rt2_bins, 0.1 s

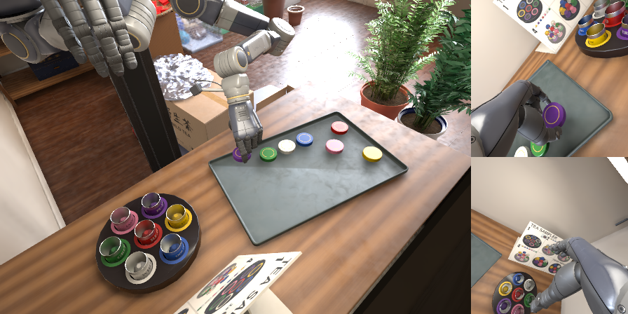R 532 -69 470, 0 0 -100, 100 0 0, 96, tips 15 -12 123, 21 106 124, 4 106 125, -13 107 122, -28 104 102. L 450 149 68, 2 -1 -100, -96 27 -2, 29, tips 15 -15 124, 15 -76 125, 6 -43 70, -10 -40 62, -21 -40 55. Base. Camera 934 -98 624, -62 29 -73, 49 87 -8

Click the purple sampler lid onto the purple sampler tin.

0 128 128 128 128 128 128 0 128 128 128 128 128 128 128 128 128 128 128 128 128 128 128 129 111 134 128 128 121 217 128 128 128 128 128 128 128 128 127 128 128 127 128 128 127 128 128 128
